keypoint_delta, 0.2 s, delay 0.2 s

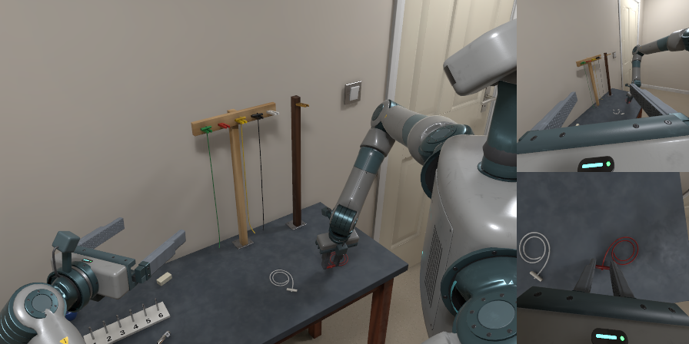R 198 971 1098, -8 95 31, 96 0 27, 34. L -234 455 624, 36 16 92, 93 -1 -36, 128. Camera 1003, -3 48 88, 100 5 0

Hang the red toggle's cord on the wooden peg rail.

R467403503529500509465500493 L501500500499500499499499499
